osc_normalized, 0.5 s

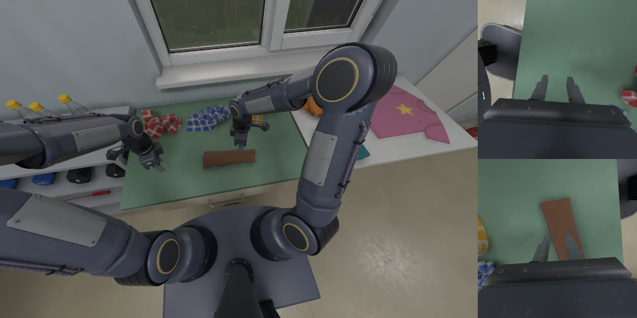R 434 -95 846, 0 0 -100, -95 30 0, 30. L 382 244 872, 0 0 -100, 97 26 0, 36. Base. Head -10 60. Camera 38 -11 1432, 49 -9 -87, -18 -98 0

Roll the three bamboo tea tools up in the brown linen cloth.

[0.005, -0.223, 0.014, -0.004, 0.003, -0.163, 0.61, 0.000, -0.002, 0.000, 0.000, 0.000, 0.000, 0.35, 0.000, 0.000, 0.000, 0.000, 0.000]
